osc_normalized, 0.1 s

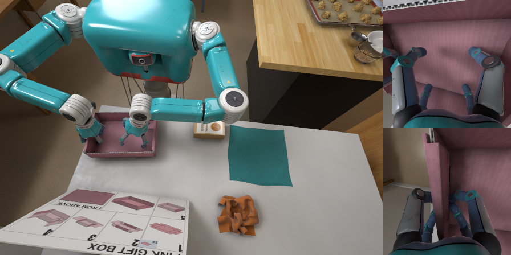R 453 -136 772, 2 -12 -99, 59 80 -8, 14, tips 0 -16 118, 12 0 116, 0 12 116, -15 0 117. L 429 25 789, 5 -32 -95, -80 55 -23, 102, tips 0 58 123, 57 0 123, 0 -57 123, -57 0 123. Base. Camera 726 267 1488, -47 -1 -88, -13 99 5

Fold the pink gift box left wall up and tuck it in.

[0.000, 0.000, 0.000, 0.000, 0.000, 0.000, 1.00, 0.000, 0.000, 0.000, 0.000, 0.000, 0.000, 0.000, 0.000, 0.000, 0.000, 0.000, 0.000, -0.002, -0.002, 0.021, 0.000, 0.000, 0.000, -0.63, 0.000, 0.000, 0.000, 0.000, 0.000, 0.000, 0.000, 0.000, 0.000, 0.004, 0.000, -0.006, 0.000, 0.000, 0.000]
